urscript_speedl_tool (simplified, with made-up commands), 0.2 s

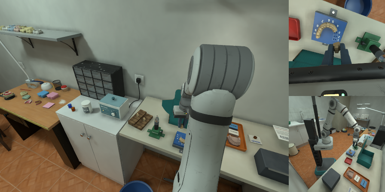R 204 556 532, -1 100 0, -100 -1 2, 14. Base. Camera 692, 0 56 83, 100 0 0

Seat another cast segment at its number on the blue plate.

speedl(in_tool([0.005, -0.016, 0.155, -0.01, 0.01, 0.23]), a=5)
rq_move(232)
set_base([0.000, 0.000, 0.00])
